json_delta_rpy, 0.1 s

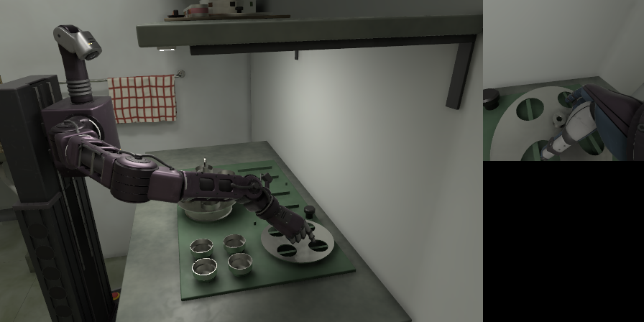R 661 -281 890, 26 38 -89, 81 -58 -1, 58, tips 12 -9 104, 13 87 104, 5 36 62, -8 34 55, -18 33 50. Base. Camera 499 -1017 1424, 3 92 -39, 100 -4 -3

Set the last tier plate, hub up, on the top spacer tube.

{}
